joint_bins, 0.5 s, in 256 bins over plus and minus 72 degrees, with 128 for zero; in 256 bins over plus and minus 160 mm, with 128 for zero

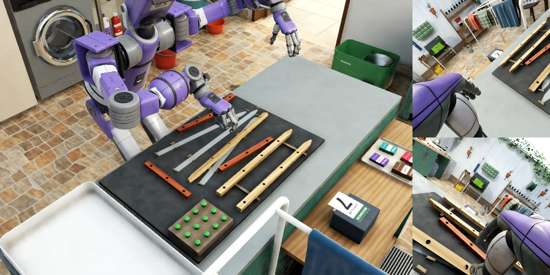R joints 124 30 -95 126 34 -91 95, 525 -14 95, 31 1 -95, 95 4 31, 34, tips 15 22 124, 23 71 125, 6 71 125, -10 40 66. L joints 123 85 -60 106 94 -83 8, 474 388 228, 0 0 -100, -97 25 0, 96, tips 15 12 123, 21 -106 124, 4 -106 125, -13 -107 122. Torso joints 342. Base. Camera 1205 -901 1007, -50 57 -65, 75 66 0

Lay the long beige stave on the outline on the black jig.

128 127 128 126 128 129 127 90 128 128 128 128 128 128 128 128 128 128 128 128 128 127 128 126 128 128 127 255 128 128 128 128 128 128 128 128 128 128 128 128 128 147 135 125
